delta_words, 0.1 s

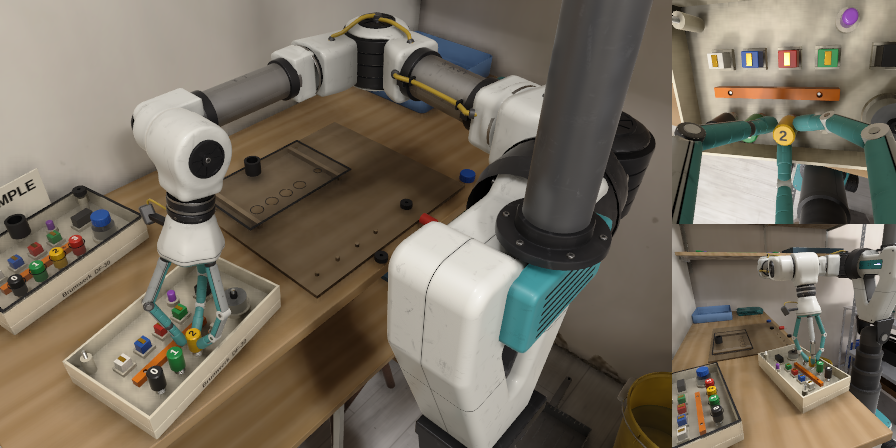R -203 649 528, -11 98 -17, 89 17 43, 18, tips 0 -14 200, 14 9 199, -13 8 199. Base. Camera 711, 0 64 77, 100 0 0

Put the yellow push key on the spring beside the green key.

R down 2 tipaway 0 close 15t500505499i489495496m509494497 B500500500
